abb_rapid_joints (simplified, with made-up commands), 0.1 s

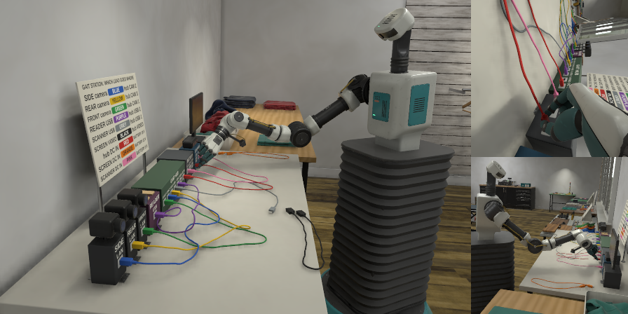R joints 49 17 66 41 -65 -89, 718 -336 853, 60 -27 -75, 41 91 0, 0, tips 16 36 124, 17 57 126, 6 45 63, -10 43 56, -22 42 51. Torso joints 283. Base. Camera 1192 1078 1325, -39 -88 -28, -92 40 2
MoveAbsJ [48.6,17.4,65.7,41.3,-64.6,-89.0], v10, fine, tool0;
g_MoveTo 0.4;
Set_thumb [15.9,35.8,124.3];
Set_index [16.8,57.3,125.8];
Set_middle [6.3,45.1,62.9];
Set_ring [-10.0,43.3,55.7];
Set_little [-21.9,41.8,50.6];
Set_torso [282.8];
Set_base [0.0,0.0,0.0];

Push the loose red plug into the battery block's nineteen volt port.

MoveAbsJ [48.7,17.3,65.4,41.3,-64.5,-89.1], v20, fine, tool0;
g_MoveTo 0.1;
Set_thumb [16.8,49.9,119.3];
Set_index [18.2,42.6,120.8];
Set_middle [6.1,45.0,62.7];
Set_ring [-10.1,43.6,55.6];
Set_little [-21.3,41.4,51.2];
Set_base [-0.1,0.0,0.0];
